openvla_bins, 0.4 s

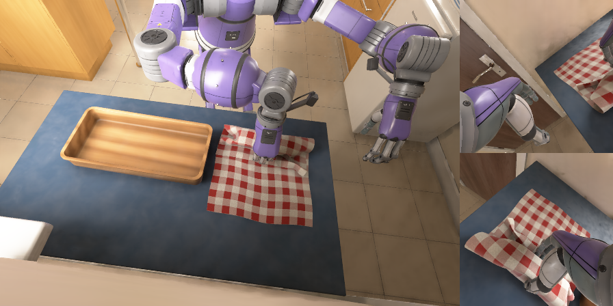R 108 -27 658, 4 -3 100, -11 99 3, 48, tips 16 13 124, 21 77 126, 4 75 125, -13 72 122. L 361 -24 595, -5 49 87, 17 -85 49, 70, tips 15 -4 124, 21 -89 125, 4 -89 126, -13 -90 122. Base. Camera 597, 5 -49 -87

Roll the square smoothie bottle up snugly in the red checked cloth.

129 124 130 177 136 127 85 128 128 128 128 127 128 128 128 128 128 128 128 128 128 128 128 128 128 186 128 128 128 128 128 128 128 128 128 128 128 128 128 128 128
